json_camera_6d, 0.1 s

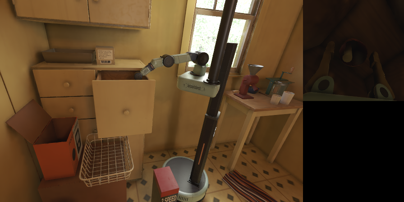R -130 57 955, -21 94 26, -72 -33 61, 95. Camera 1326, 6 -91 -41
{"arm": {"position": [-0.130, 0.057, 0.955], "rotation": [-0.665, 0.059, -0.744, -0.716, -0.332, 0.614], "gripper": 0.095}}

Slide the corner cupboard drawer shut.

{"arm": {"position": [-0.129, 0.031, 0.943], "rotation": [-0.665, 0.059, -0.745, -0.717, -0.332, 0.613], "gripper": 0.095}}
